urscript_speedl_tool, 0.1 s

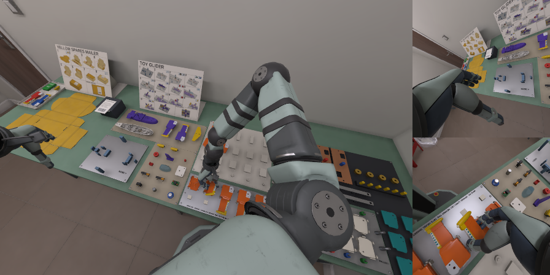R 25 677 220, 47 81 -36, -85 52 6, 32, tips 13 14 104, 20 58 105, 5 58 105, -8 36 47. L -425 359 213, 0 100 0, 52 0 -85, 81, tips 13 10 103, 18 -89 104, 3 -89 105, -11 -90 102. Base. Head -31 54. Camera 748, 0 81 58, 100 0 0

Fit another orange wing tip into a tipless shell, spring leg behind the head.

speedl(in_tool([0.098, 0.024, 0.028, 0.26, 0.04, -0.08]), a=5) # right
rq_move(199) # right
set_thumb([0.000, 0.000, 0.000]) # right
set_index([0.000, 0.000, 0.000]) # right
set_middle([0.000, 0.000, 0.000]) # right
set_ring([0.000, 0.000, 0.000]) # right
speedl(in_tool([0.000, 0.000, 0.000, 0.00, 0.00, 0.00]), a=5) # left
rq_move(0) # left
set_thumb([0.000, 0.000, 0.000]) # left
set_index([0.000, 0.000, 0.000]) # left
set_middle([0.000, 0.000, 0.000]) # left
set_ring([0.000, 0.000, 0.000]) # left
set_base([0.000, 0.000, 0.00])
set_head([0.00, 0.00])
